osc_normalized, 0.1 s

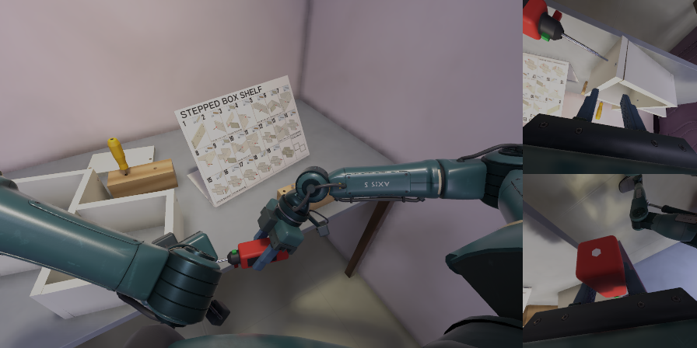R 372 -127 81, -5 60 -80, -98 14 17, 42. L 384 36 171, 68 18 -71, -26 97 -1, 40. Base. Head -22 42. Camera 107 -31 578, 69 -28 -67, -37 -93 0

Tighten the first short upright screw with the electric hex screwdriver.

[0.000, 0.000, 0.000, 0.000, 0.000, 0.000, 0.42, -0.045, 0.011, -0.033, 0.043, 0.005, -0.115, 0.28, 0.000, 0.000, 0.000, 0.000, 0.000]
